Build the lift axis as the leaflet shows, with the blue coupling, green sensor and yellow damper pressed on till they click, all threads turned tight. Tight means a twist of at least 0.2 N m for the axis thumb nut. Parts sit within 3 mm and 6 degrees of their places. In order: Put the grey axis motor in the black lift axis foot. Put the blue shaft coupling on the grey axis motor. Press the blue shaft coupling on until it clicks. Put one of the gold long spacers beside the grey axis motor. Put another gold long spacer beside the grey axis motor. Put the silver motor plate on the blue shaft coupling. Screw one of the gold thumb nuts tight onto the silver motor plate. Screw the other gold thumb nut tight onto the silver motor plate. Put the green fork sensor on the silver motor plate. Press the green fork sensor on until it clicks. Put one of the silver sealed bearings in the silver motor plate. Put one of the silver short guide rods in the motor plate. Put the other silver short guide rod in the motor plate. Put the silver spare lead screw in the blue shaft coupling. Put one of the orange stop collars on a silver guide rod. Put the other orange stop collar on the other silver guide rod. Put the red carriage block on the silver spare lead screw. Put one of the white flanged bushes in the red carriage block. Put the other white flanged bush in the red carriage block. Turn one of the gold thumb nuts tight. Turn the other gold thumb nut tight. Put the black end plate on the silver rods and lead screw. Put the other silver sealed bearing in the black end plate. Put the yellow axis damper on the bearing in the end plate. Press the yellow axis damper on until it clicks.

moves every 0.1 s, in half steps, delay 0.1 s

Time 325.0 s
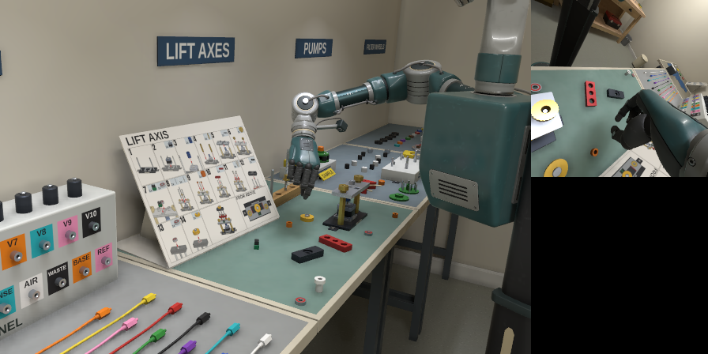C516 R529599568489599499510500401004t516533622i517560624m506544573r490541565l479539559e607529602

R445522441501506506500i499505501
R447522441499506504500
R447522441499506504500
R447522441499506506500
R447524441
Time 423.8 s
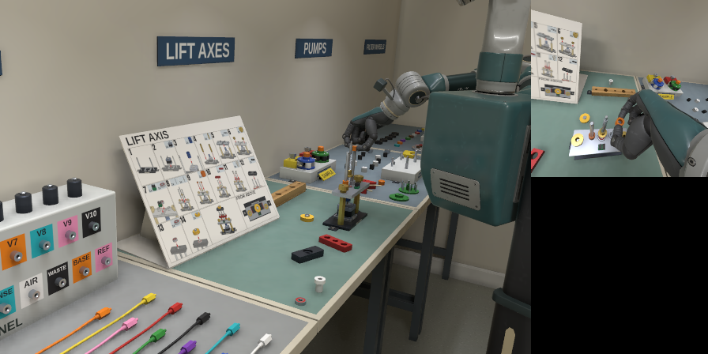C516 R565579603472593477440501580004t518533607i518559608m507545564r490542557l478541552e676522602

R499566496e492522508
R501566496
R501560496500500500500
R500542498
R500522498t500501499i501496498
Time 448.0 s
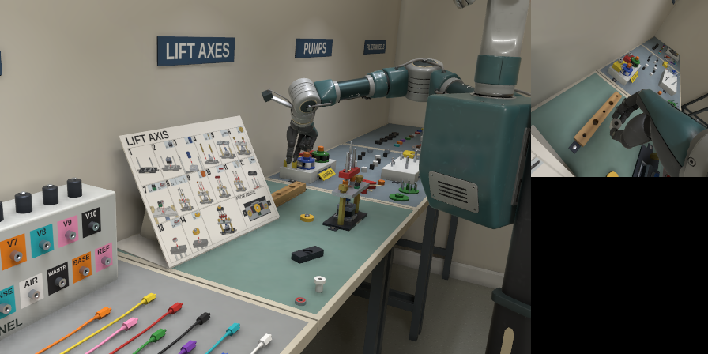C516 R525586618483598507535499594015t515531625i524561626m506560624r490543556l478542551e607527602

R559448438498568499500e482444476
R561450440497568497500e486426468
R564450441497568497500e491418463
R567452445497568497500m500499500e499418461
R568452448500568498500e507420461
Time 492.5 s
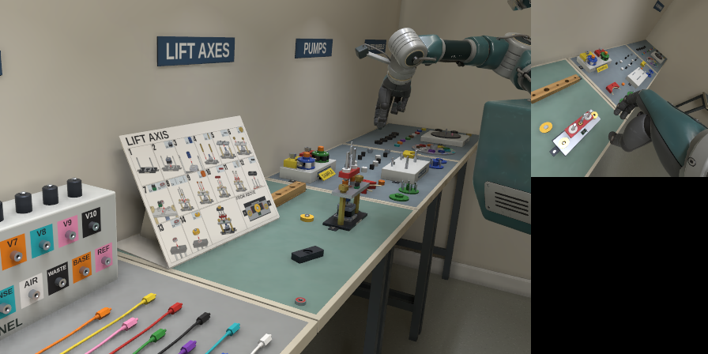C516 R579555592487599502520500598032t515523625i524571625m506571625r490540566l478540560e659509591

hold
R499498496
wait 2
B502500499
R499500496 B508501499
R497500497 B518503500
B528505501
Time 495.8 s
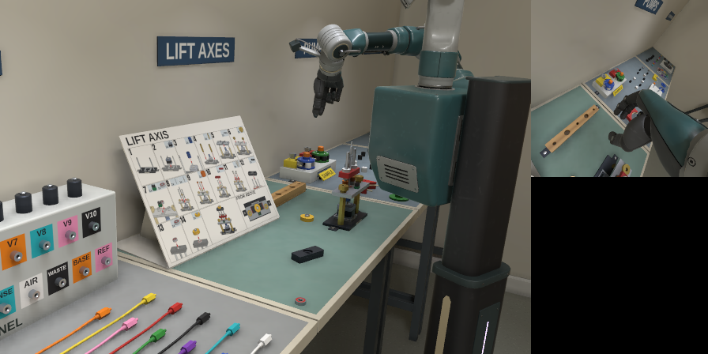C516 R543555622486599503525500597032t515523625i524571625m506571625r490540566l478540560e618497625

R540508394502562500500e450398413
R537506397500572500500e444404402
R535508397500574500500e442428413
R533520399500574500500e439460434
R527536407500574500500e431492463
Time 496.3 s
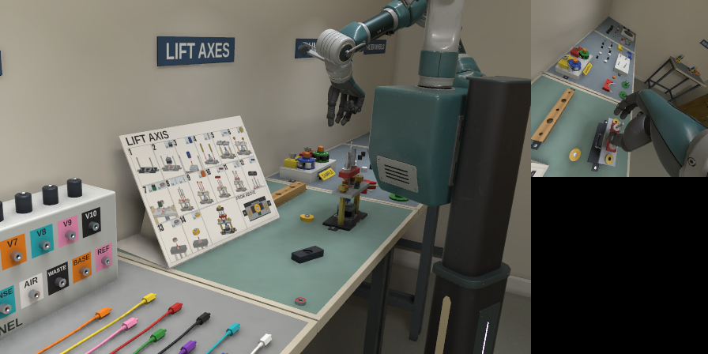C516 R552557598489599511568500573032t515523625i524571625m506571625r490540566l478540560e607478607

R518562430500574500500e426516485
R511588452500572500500
R506604472500570500500
R502604481502562500500e438570540
R502586489500538500500e453580552
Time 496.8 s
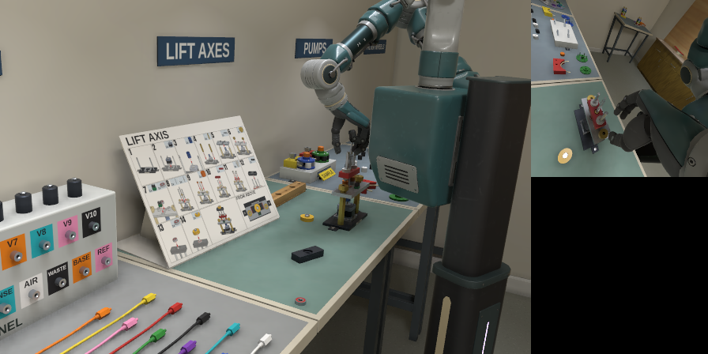C516 R557574583497599517598500518032t515523625i524571625m506571625r490540566l478540560e589482602

R501566494500516500500e470570548
R501534496e486540526
R501512496
hold
hold
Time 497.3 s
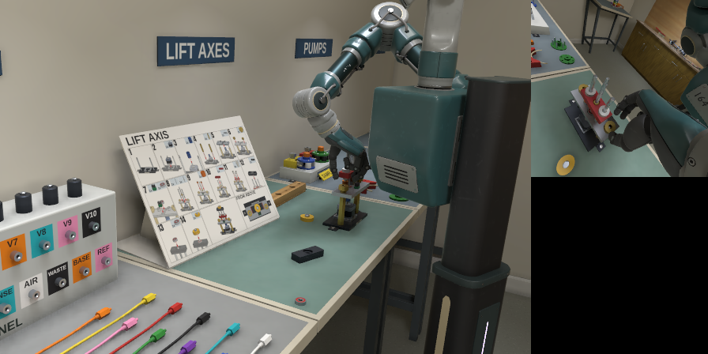C516 R557589582500598518600500500032t515523625i524571625m506571625r490540566l478540560e582495610

hold
hold
R500500498
hold
R500502498
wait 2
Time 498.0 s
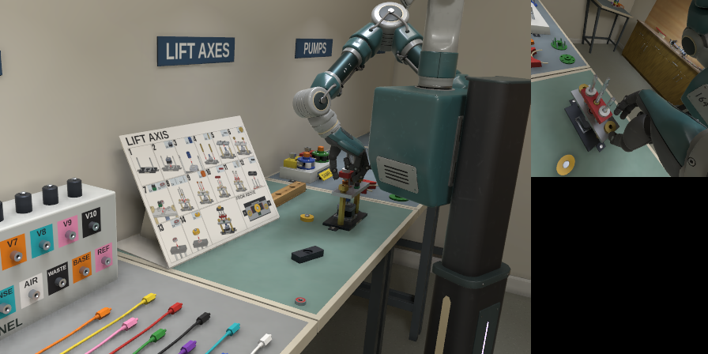C516 R557589582500598518600500500032t515523625i524571625m506571625r490540566l478540560e582495611

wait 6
R497510497e495520514
R493522498498498500500e492540525
R494528499e489538521
R498526500e491526513
R500520500e494520510
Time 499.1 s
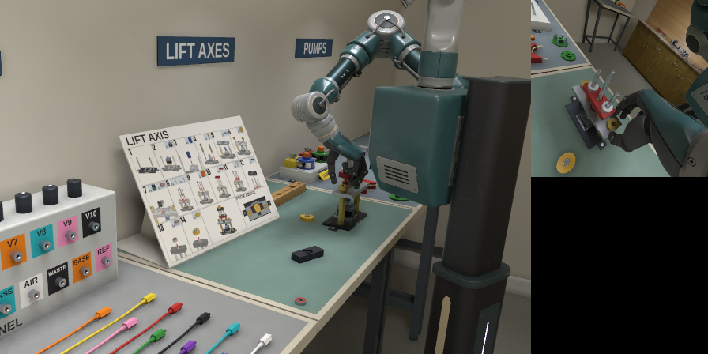C516 R556593582500599517600500501032t515523625i524571625m506571625r490540566l478540560e580501614

R501514498t500504500i500497500m500498500e499520513
R500506500t500506500i500495500m500496500e500516510
R500502498
Rt500505500i500495500m500496500
Rt500505500i500495500m500496500
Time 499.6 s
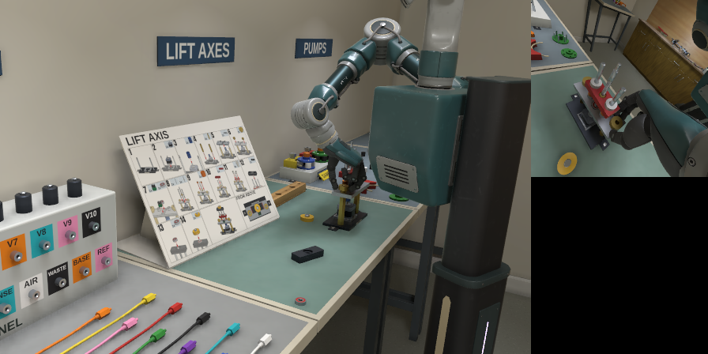C516 R557596583500599517600500501024t515528625i524567625m506567625r490540566l478540560e579505616

Ri499500500m500496501
Rt500500499m500496500
Rt501511497i499493498m500496498r500500499l501500499
Rt502520493i498487497m500492496r500500497l501500497
Rt502521493i498487496m500492496
Rr500500497
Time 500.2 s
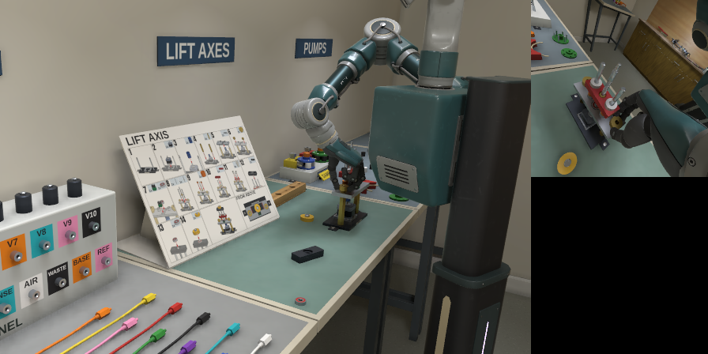C516 R556596583500599517600500501017t515532624i524565626m506564625r490540563l479540557e579505616

Rr500500497l500500498
Rl500500498
Rr500500497l501501498
Rr500500497l501501498
hold
Ri499488497r500501497l500500498
hold
Rl500500498
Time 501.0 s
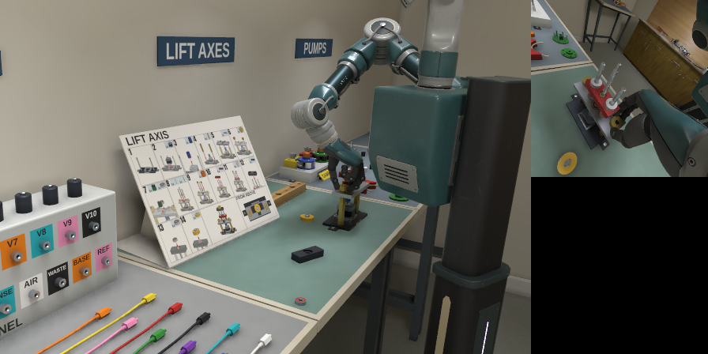C516 R556596583500599517600500501017t515532624i524565625m506564625r491540558l479541553e579505616

R500500498502508500500
R498500499502524500500t501519493r499501499l500501499
R498500499502536500500e514526523
R498500499502538500500e520534532
R499500496500538500500t504520493i497488496m500489495r500502500
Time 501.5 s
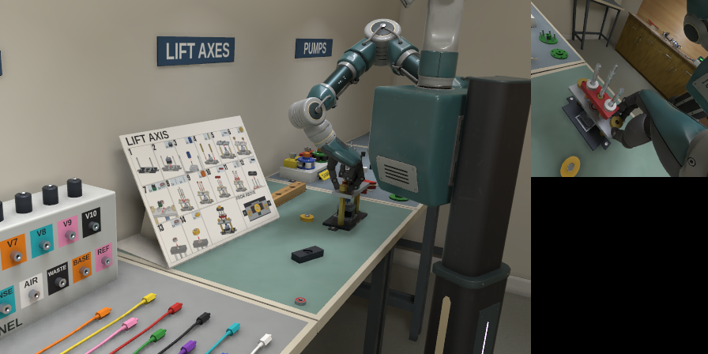C516 R556596583502598518599500487017t513533624i525565626m506565625r490542556l478541551e581507618

R499500496500538500500t506522492i497487496m499487495
R499498494500538500500t508525491i497486495m499486494
R499498496500538500500t509526490i496485495
R500500498500538500500t510526490i496484494
R498500499500538500500m500489495e528524524
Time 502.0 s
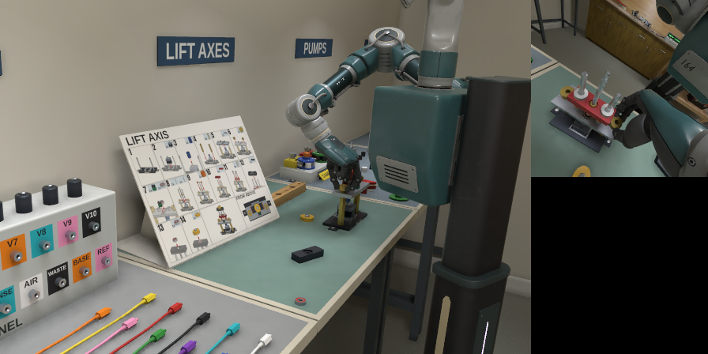C516 R556596583509598515588500452015t510533623i525564626m506563624r490543556l478541551e587510623

R498498499502536500500e529530526
R498500499500538500500t513526489
R499500496500530500500
R499498496500516500500
Rt515526490
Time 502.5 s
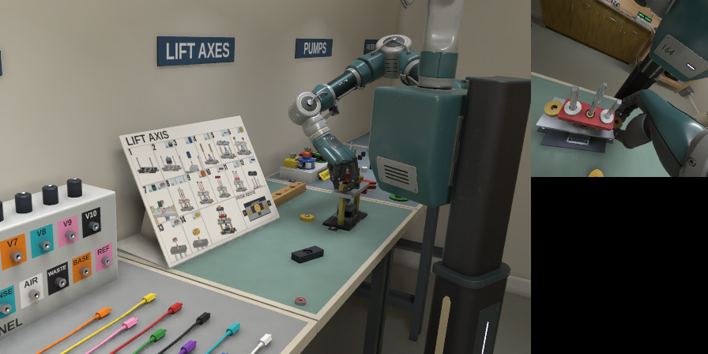C516 R556596583512598512571500430014t509534623i525564626m506563624r490543556l478541551e592515628

hold
Rt516526490i496483494
hold
Rt517526489
R503498495
hold
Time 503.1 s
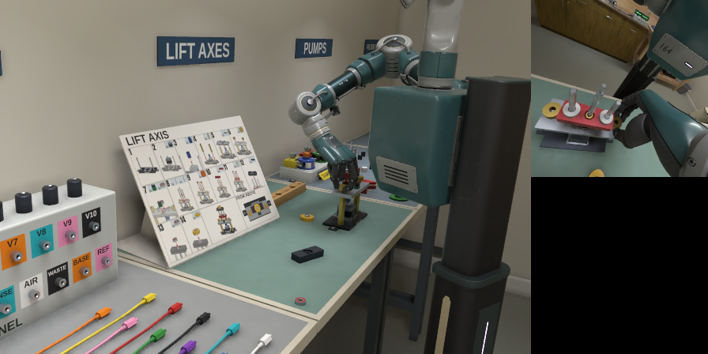C516 R556596583513598512570500429014t510533623i525564626m506562624r490543556l478541551e592514628

Rt517527488
hold
hold
R501500498500500500500
hold
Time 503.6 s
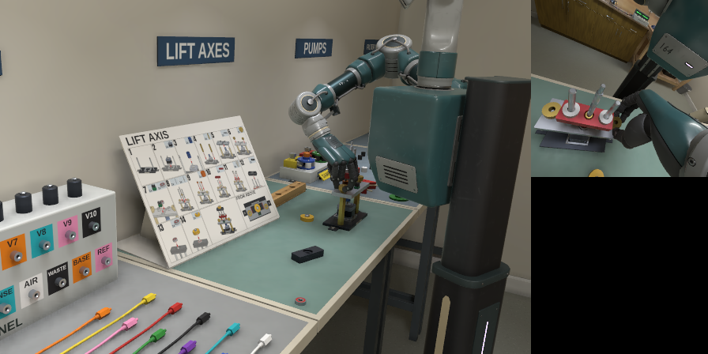C516 R556596583512598512570500429015t511533624i525564626m506562624r490543556l478541551e592514628

Rt517527488i496482493
hold
Rt511517495i497489497m500494498
Rt502503500i499498500m500499500
Rt500499500i500501500m500501500
R501500498t500499500i500502500m500502500
Rt501499500i500502500m500503500
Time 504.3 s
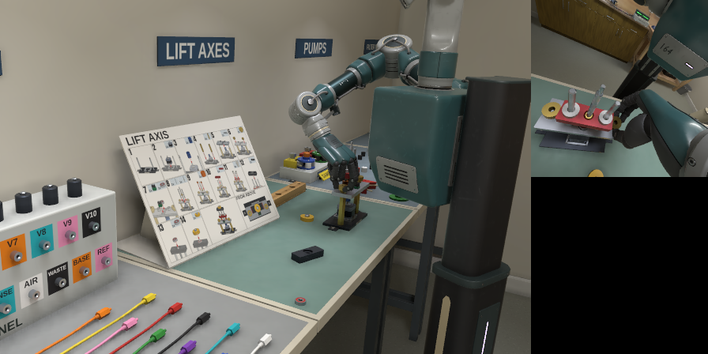C516 R556596583512598512571500429018t510531624i526566626m506562624r490543556l478541551e592514628

Rt502498500i500503500m500503500
Rt503492500i499505500m500507501r500498502l500499501
Rt504492500r500499503l500499503
Rt504494500i499502499r500498506l501497504
Rt502498500i499500499m500501500l501499505
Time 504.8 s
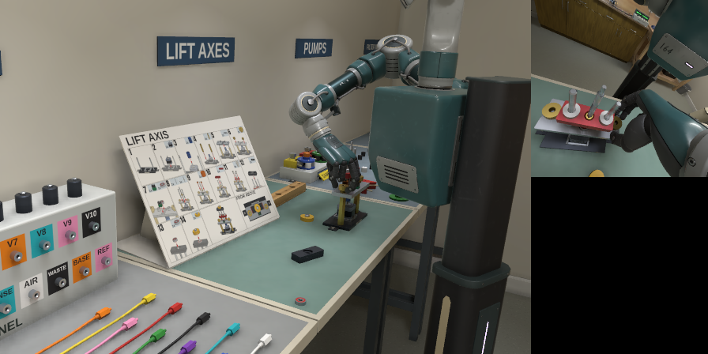C516 R556596583513598512570500429032t513523624i525571626m506570625r490542558l478540553e593515628

Rt501500500
Rt500501500r500500502l500500503
Rr500500502
Rr500500502l500500502
Rr500500502
hold
Rr500499501
R498500499500502500500r500499501
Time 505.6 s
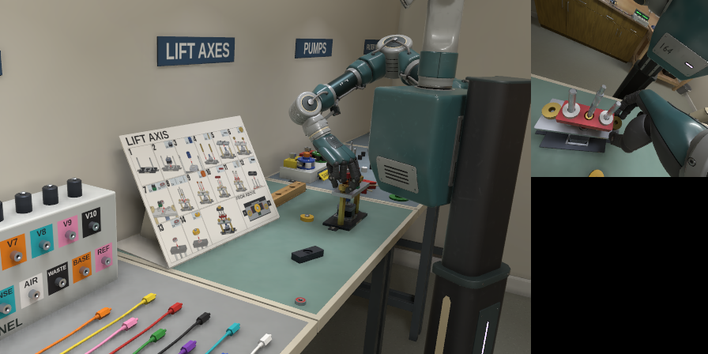C516 R556596583512598512570500429032t515523624i524571625m506570625r490541565l479539559e592515628

hold
hold
hold
R499492496502500500500
R501482494
R498470492
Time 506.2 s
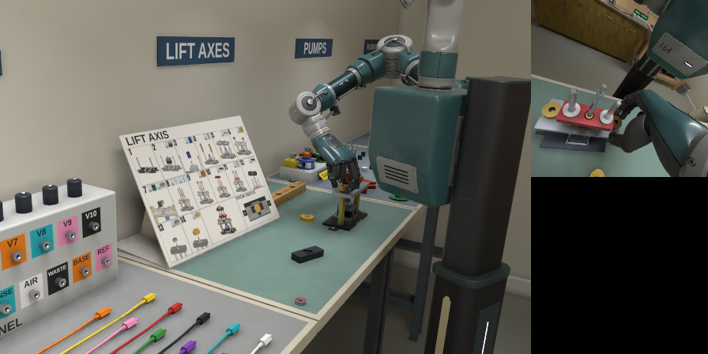C516 R556596583513598512570500428032t515523624i524571625m506570625r490540566l479539559e593514628

R496464491500496500500
R487468489498474500500
R480476484497448503500t500496500i500503500m500504500
R473482484497434503500t500495500i500505500m500505500
R474482486499432502500
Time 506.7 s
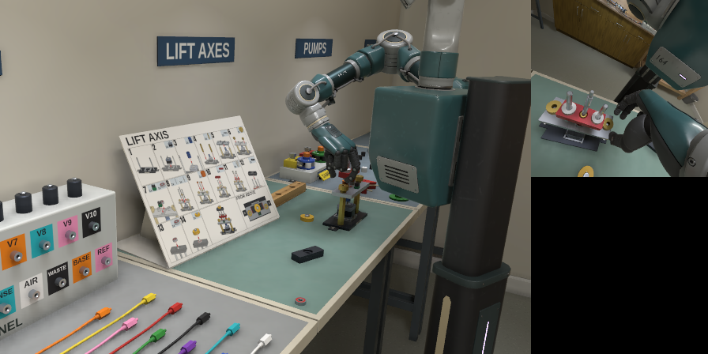C516 R554588581509599513581500442033t515523624i524571625m506571625r490540566l479539559e589511625

R473486492498434500500
R470490497496434501500e459496473
R468494504496434501500e463498474
R468496506496432501500e470500478
R469500509496432501500e477500483
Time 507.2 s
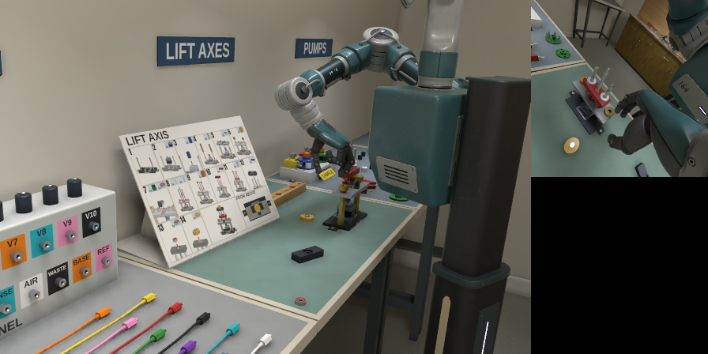C516 R546585580500599513600500498041t515519624i524575625m506575625r490540566l479539559e578510618

R470502511498434499500e484478475
R471504515498434499500e489476478
R471504515498432499500e495486489
R471504515496432499500
R471506515498434499500
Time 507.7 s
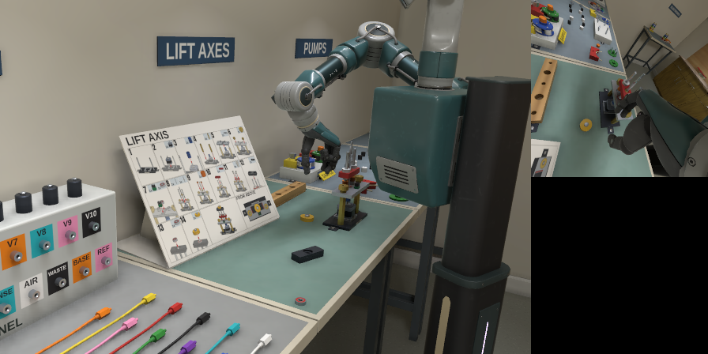C516 R538586583495600508583500555041t515518624i524575625m506575625r490540566l479539559e574507613

R473506517498434499500
R473508515498432499500
R473508515497432497500
R475512514499436496500
R480514511500448498500e517498510
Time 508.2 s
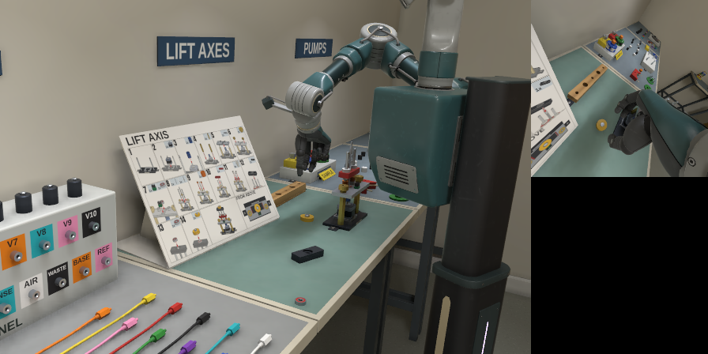C516 R530587588494600502537501593041t515518624i524575625m506575625r490540566l479539559e577508616

R485512506500462500500e512498507
R492506500500480500500
R498502499500492500500
hold
hold
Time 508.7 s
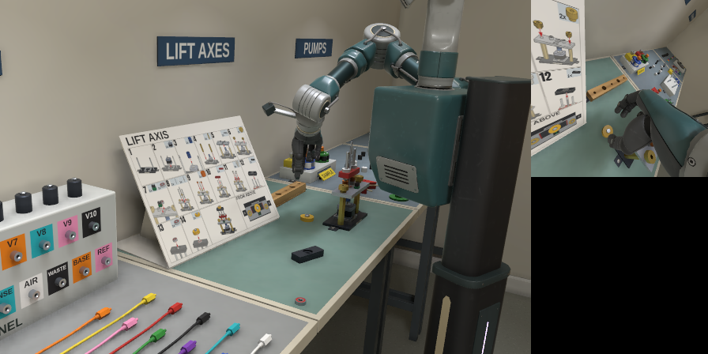C516 R527590590495600500509501600041t515518624i524575625m506575625r490540566l479539559e579508617

hold
B494503500
B483507500
B469513501
B458518501
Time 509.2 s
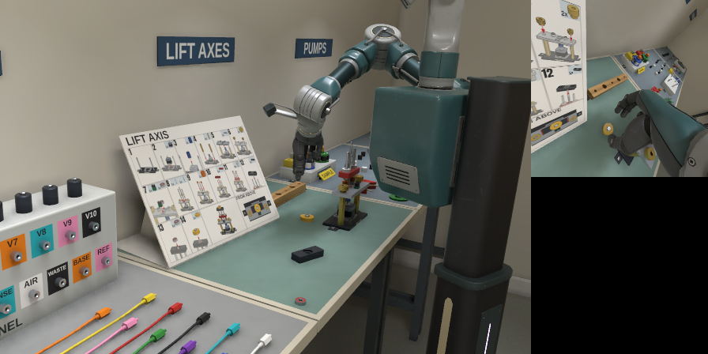C516 R528590587495600499509501600042t515518624i524576625m506575625r490540566l479539559e580508615

B449522501
B443524500
B440526501
B439526501
B441525501
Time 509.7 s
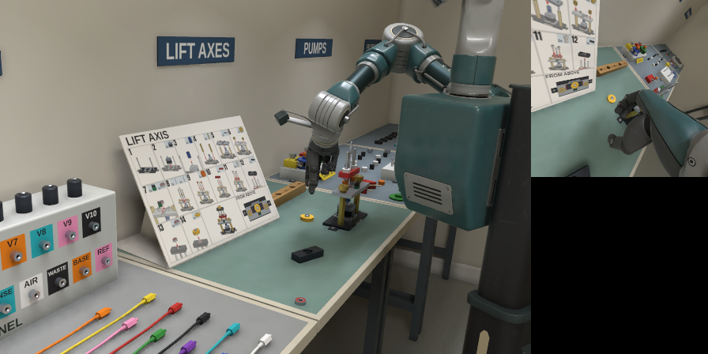C516 R534589556495600500508501600042t515518624i524575625m506575625r490540566l479539559e585508587

B446522500
B455519500
B464515501
B476511501
B488505500
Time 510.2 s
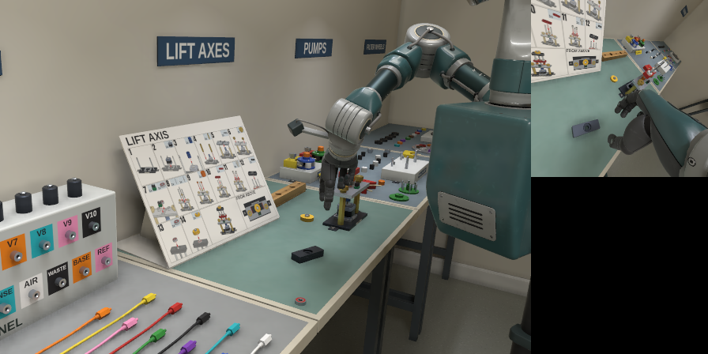C516 R540589529495600500508500600042t515518624i524575625m506575625r490540566l479539559e592508559

hold
hold
hold
hold
hold
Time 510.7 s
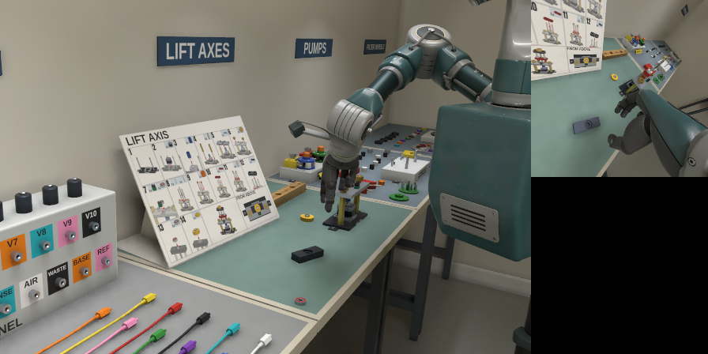C516 R540590529495600500508501600042t515518624i524575625m506575625r490540566l479539559e592508557

hold
hold
hold
R494514499500486500500
R486530503500470498500
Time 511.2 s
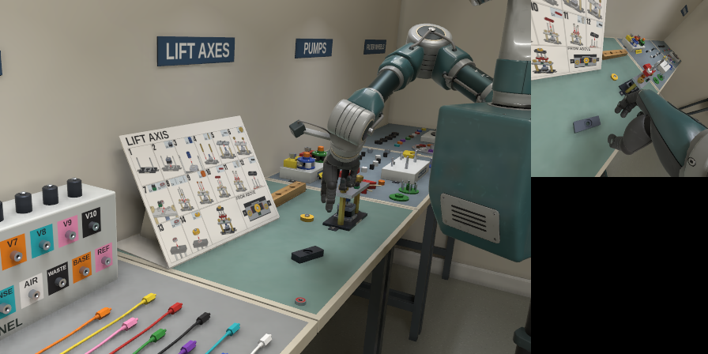C516 R540590528495600500508501600042t515518624i524575625m506575625r490540566l479539559e592508556

R479548505501452496500
R473560508501438498500
R469568507501430498500
R471566509501432498500e517544529
R475554506501444498500e520556532
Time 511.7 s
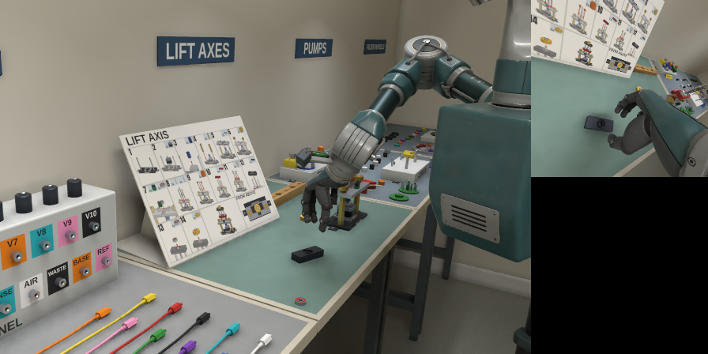C516 R534604531499600499459500591042t515518624i524575625m506575625r490540566l479539559e594514560

R482538504502458500500e521558530
R490520500502476500500e515536519
hold
R499500496
hold
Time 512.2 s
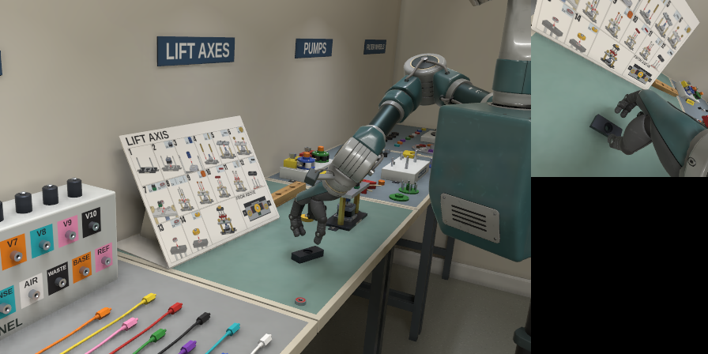C516 R531611532500600500438500578042t515518624i524575625m506575625r490540566l479539559e597524565

R501504498
R501520498499500502500
R503536497e505542513
R501542498e506560515
R501538498e502550510
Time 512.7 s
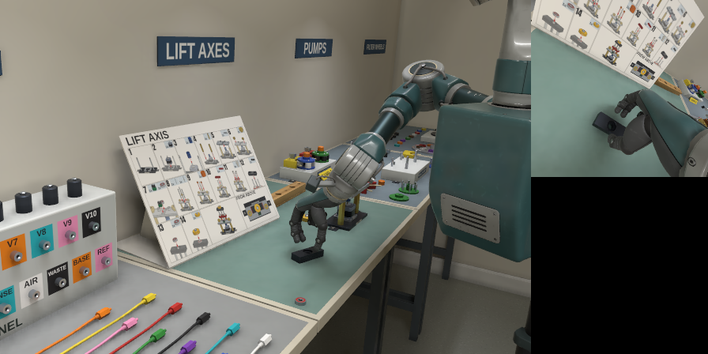C516 R531616532500600500437500578042t515518624i524575625m506575625r490540566l479539559e597528566

R500526498
R500516498
hold
hold
hold
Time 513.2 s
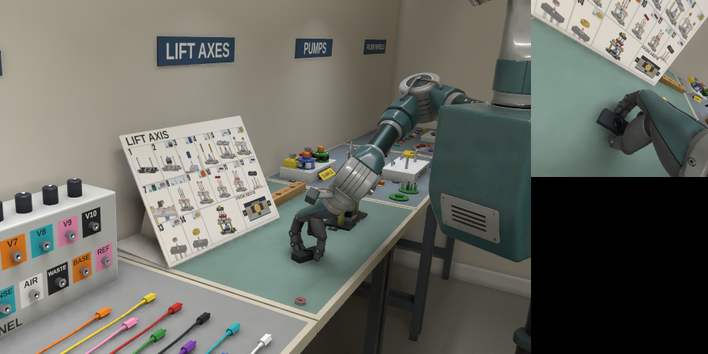C516 R531621532499600500438500578042t515518624i524575625m506575625r490540566l479539559e597535567

Rt500505500i500496500m500495500
hold
Ri500496500m500495500
Rt500504500i500496500m500495500
Ri500496500m500495500
Rt500503500i500496500m500495500
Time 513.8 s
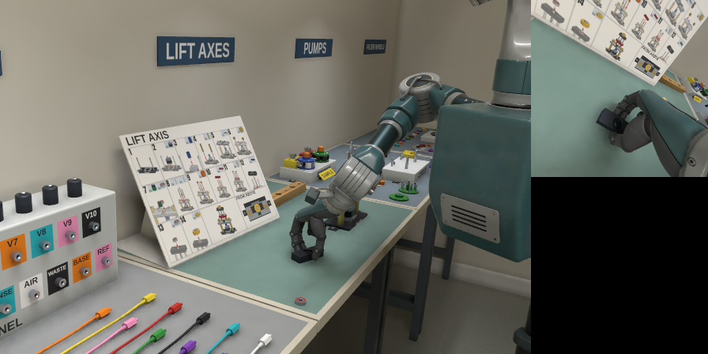C516 R531621532499600500438500578030t515524624i524570625m506568625r490540566l479539559e597535567

Rt500499500i500496500m500501500
Ri500496500m500501500
Rt500501500i499500500m500498499
Rt501510498i499498499m500494498r500500499l500500499
Rt502518496i499495498m500491497r500500497l500500497
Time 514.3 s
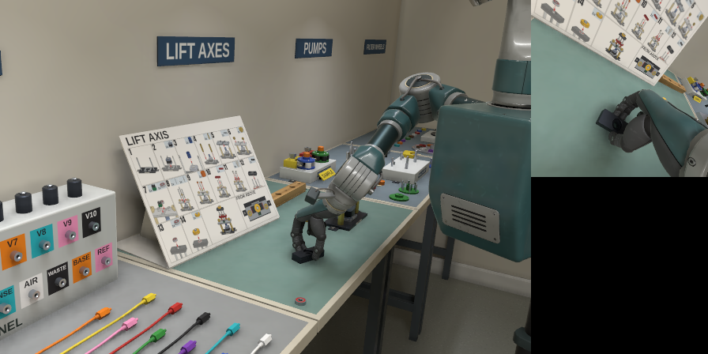C516 R531621532499600500438500578028t515523624i524567625m506567625r490540566l479539559e597535567

Rt502521495i499492498m500490497l501500497
Rt501519495r500500497
Ri499491498m499490497r500500497l501501498
Rm499489496r500500497l501501498
Rr500500497l500500498
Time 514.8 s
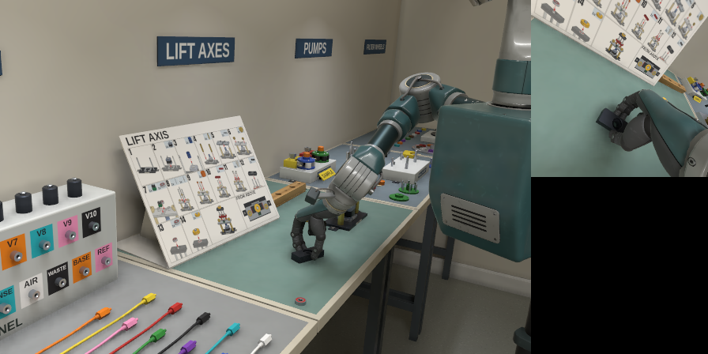C516 R531621532499600500438500578025t515526624i523566625m506566625r490540562l479540555e597535567

Rr500500497l500500498
R499496496t501516495i499492498m500491496l500500498
R499488496t500515496i499493498m500492497r500501498l500501498
R503464505500496500500t500514496i500494498
R509428522500492500500t500513497i500495499m500493498r499501498l500501499
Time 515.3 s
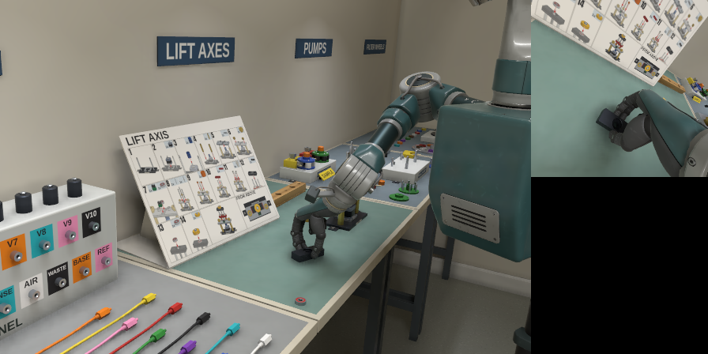C516 R531619532499600500437500578025t515526624i523566625m506566625r491540558l479540552e597535567

R516406541500488500500r499501499l500501499
R521406557500488500500t500512497
R526414568500488500500i499495499r500502499
R528420574500488500500
R528422576500488500500t500511498
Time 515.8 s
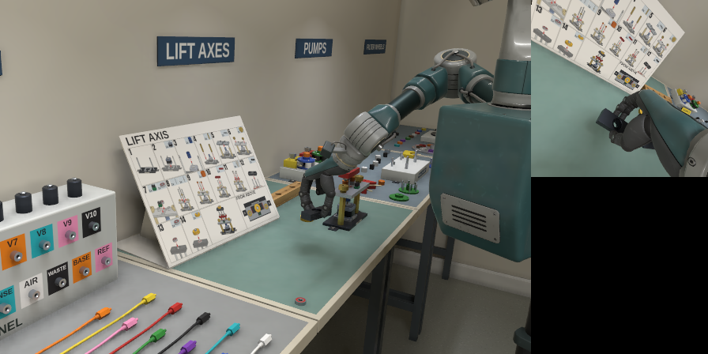C516 R537595547499600500429500571025t515526624i524566625m507566626r490542556l478542551e621518572

R530426577500488500500m499493498
R533426579500488500500
R535428578502488500500
R537428578502488500500e584486489
R539428577502488500500
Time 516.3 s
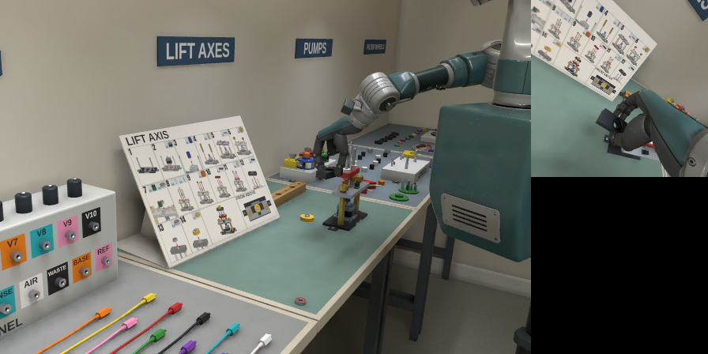C516 R545579566500600500423500563025t515525625i524566625m506566626r490543556l478542551e642513572

R539428577500486500500
R541430577500486500500
R541430577502488500500
R543430576502488500500
R539440569502488500500
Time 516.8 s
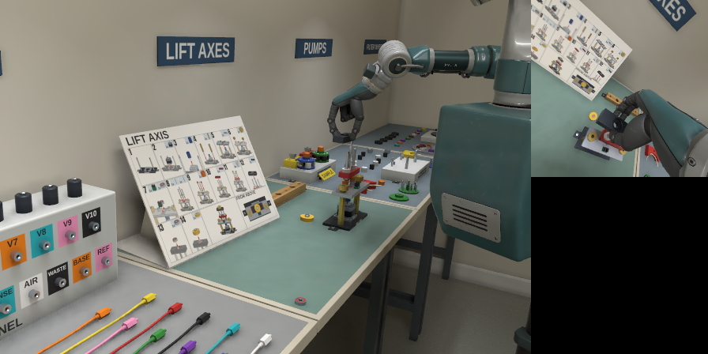C516 R556561587500600500416500555025t515525625i524566625m506566626r490543556l478542551e659513569

R531456554500490500500
R520474532e509500496
R507488513
hold
hold
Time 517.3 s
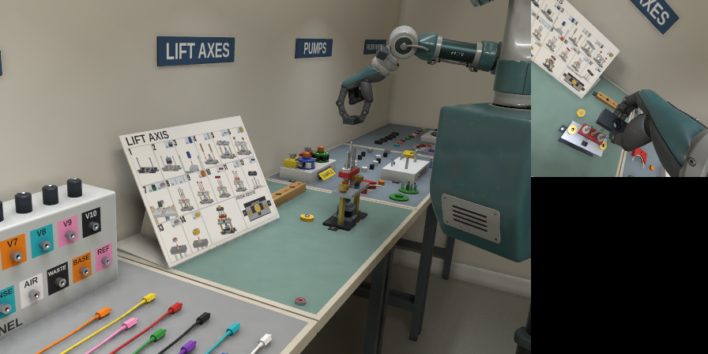C516 R562553598500600500413500550025t515525625i524566625m506566626r490543556l478542551e663514567

hold
hold
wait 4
R501520498498498499500t501514497m500493497
R501540498496496499500t501519495i499493498m500490496
R501552498494494499500t501520494i499492498m500490495
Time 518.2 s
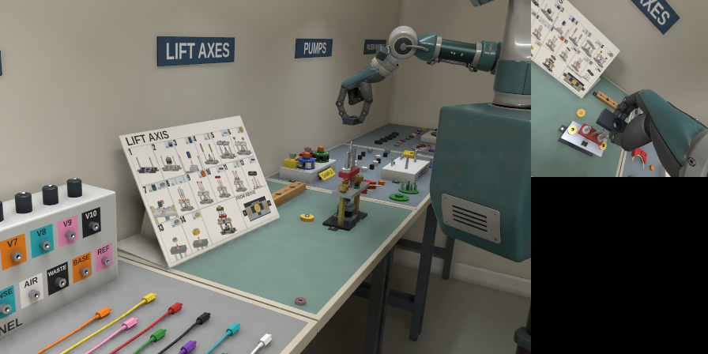C516 R562554597500600499413500550025t515525625i524566625m506566626r490543556l478542551e663515568

R501548498494494499500t501521494i499490498m500488496
R501536498
R501520496
R499510496
R499510496
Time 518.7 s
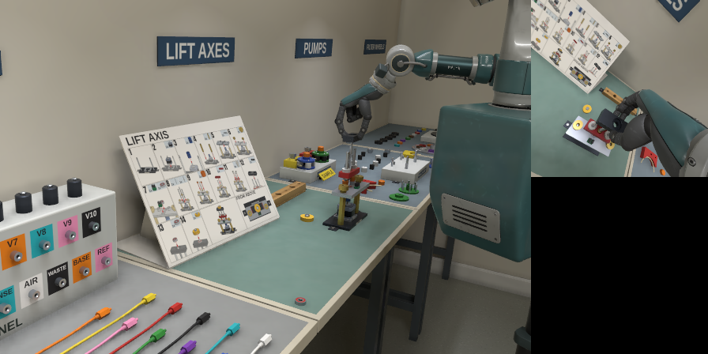C516 R562565598501600495411503546024t515526624i524566626m507566626r490543556l478542551e664519569

hold
hold
hold
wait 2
R499502496
R499506496500502502500
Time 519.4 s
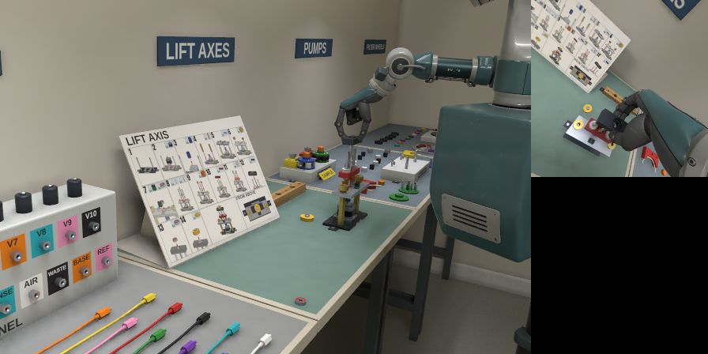C516 R562566598501600495411503546024t515526624i524566626m507566626r490543556l478542551e664520569

R501510496t502521494i499491497m499487495
R501508496
R500508498
R500508498
R501506498
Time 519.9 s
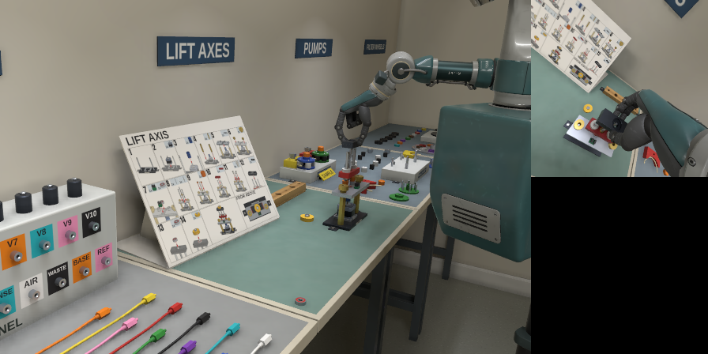C516 R562569598500600495412502547024t515526624i524565625m506565626r490543556l478542551e665521569

R503504495
R501506496
R499508496
R500508498e500498500
R499508496
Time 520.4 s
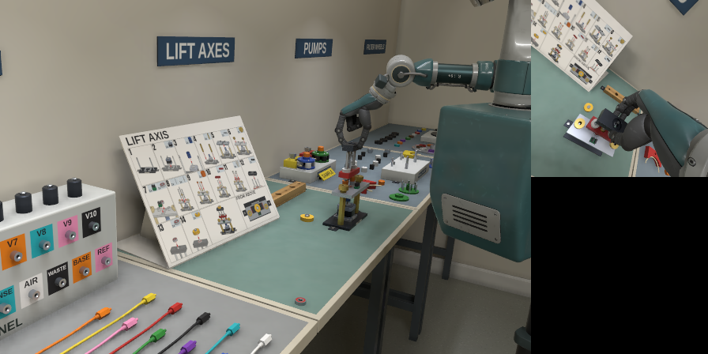C516 R563571597500600495412502547024t515526624i524565625m506565626r490543556l478542551e665522570

R499504496
hold
hold
hold
hold
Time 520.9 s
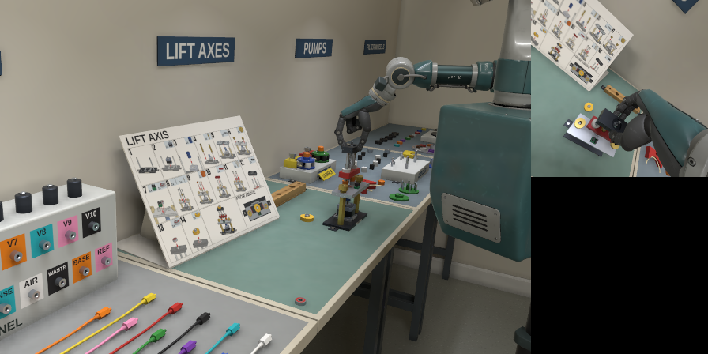C516 R563572598500600495412502547024t515526624i524565625m506565626r490543556l478542551e665521569

hold
R500502498498500500500
R500506498t502516496i499494498m499490496
Rt501505499i500498500m500497499
Rt500499500i500501500m500501500
